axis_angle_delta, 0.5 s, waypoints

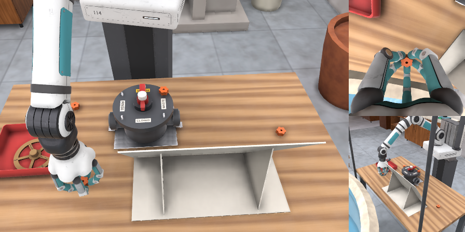R 677 57 63, 1 0 -100, 39 92 1, 21, tips 0 -19 146, 17 -7 146, 11 15 145, -11 16 146, -18 -5 146. Camera 969 345 724, -64 -11 -76, -17 99 1

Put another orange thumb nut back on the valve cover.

position: -10.7 3.2 8.0; rotation: -0.01 0.00 1.00 64.4; gripper: 0.7; thumb: 0.0 2.0 -1.2; index: -2.6 1.1 -1.8; middle: -1.6 -2.2 -1.7; ring: 1.8 -2.5 -2.0; little: 2.7 0.8 -1.9
